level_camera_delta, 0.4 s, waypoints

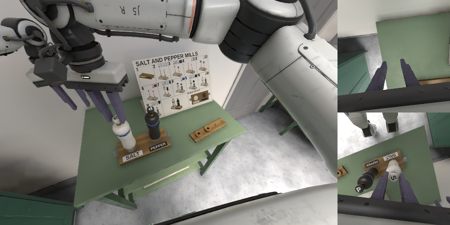R -164 266 230, 0 100 0, -99 0 10, 32. L -380 329 360, 0 100 0, 91 0 41, 40. Base. Camera 470, 0 72 69, 100 0 0

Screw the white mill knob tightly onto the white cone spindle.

R500500500500401500500 L500500500500500500500 B500500500
